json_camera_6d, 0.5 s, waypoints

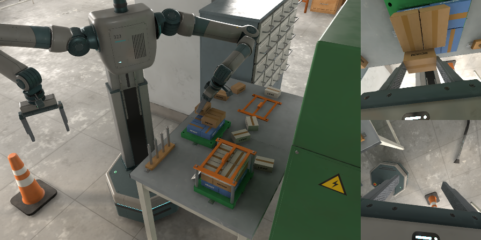R -546 54 1263, 5 79 61, -90 30 -32, 128. L 123 -72 1638, -31 59 75, -55 53 -65, 83. Base. Camera 1070, -4 -79 -61
{"right": {"position": [-0.546, 0.054, 1.263], "rotation": [0.431, 0.536, -0.726, -0.901, 0.296, -0.316], "gripper": 0.128}, "left": {"position": [0.123, -0.072, 1.638], "rotation": [0.777, 0.611, -0.153, -0.546, 0.532, -0.647], "gripper": 0.083}, "base": [0.000, 0.000, 0.000]}

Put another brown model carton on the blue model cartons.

{"right": {"position": [-0.546, 0.054, 1.263], "rotation": [0.431, 0.535, -0.727, -0.901, 0.296, -0.316], "gripper": 0.128}, "left": {"position": [0.127, -0.049, 1.654], "rotation": [0.778, 0.609, -0.154, -0.545, 0.533, -0.647], "gripper": 0.073}, "base": [0.000, 0.000, 0.000]}
